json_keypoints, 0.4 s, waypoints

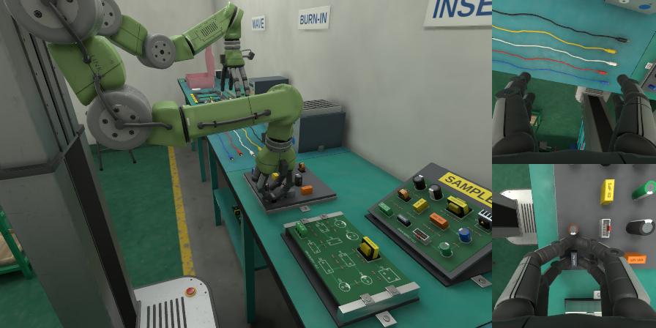R 397 -125 841, 0 24 -97, 100 0 0, 4, tips 18 -10 147, 18 10 147, -18 12 148, -18 -12 148. L 429 348 1016, -1 0 -100, 18 -98 0, 126, tips 18 74 147, 18 -74 147, -18 -74 147, -18 74 147. Base. Camera 165 -694 1227, 25 86 -44, 96 -29 -3
{"right": {"points": [397.0, -154.0, 957.7, 384.9, -125.2, 841.3, 408.4, -125.2, 841.2], "thumb": [18.4, -9.8, 146.8], "index": [18.4, 9.8, 146.6], "middle": [-18.4, 12.3, 147.6], "ring": [-18.4, -12.1, 147.5]}, "left": {"points": [430.1, 348.1, 1135.8, 442.5, 276.5, 1015.6, 416.4, 420.2, 1016.1], "thumb": [18.4, 74.0, 146.6], "index": [18.4, -74.1, 146.5], "middle": [-18.4, -74.1, 146.5], "ring": [-18.4, 74.1, 146.5]}, "base": [0.0, 0.0, 0.000]}

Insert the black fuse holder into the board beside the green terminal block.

{"right": {"points": [396.9, -153.9, 964.9, 384.6, -125.1, 848.4, 408.3, -125.0, 848.3], "thumb": [18.4, -9.9, 146.9], "index": [18.4, 10.3, 146.8], "middle": [-18.4, 7.7, 145.6], "ring": [-18.4, -6.7, 145.4]}, "left": {"points": [430.2, 348.2, 1135.7, 442.5, 276.7, 1015.5, 416.4, 420.4, 1016.0]}, "base": [0.0, 0.1, 0.000]}
